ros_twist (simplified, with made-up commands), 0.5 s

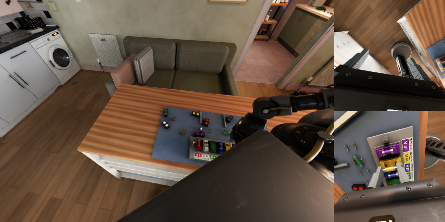R 203 -501 100, 0 0 -100, -79 61 0, 38. L 463 432 568, 0 0 -100, 0 -100 0, 110. Base. Head -29 50. Camera 118 -37 740, 57 -31 -76, -48 -88 0

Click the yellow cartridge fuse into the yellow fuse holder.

right_twist: {linear: {x: -0.004, y: 0.005, z: -0.011}, angular: {x: 0.00, y: 0.00, z: 0.00}}
right_gripper: {position: 0.000}
left_twist: {linear: {x: 0.000, y: 0.000, z: 0.000}, angular: {x: 0.00, y: 0.00, z: 0.00}}
left_gripper: {position: 0.110}
cmd_vel: {linear: {x: 0.000, y: 0.000}, angular: {z: 0.000}}
head: {pan: 0.00, tilt: 0.00}
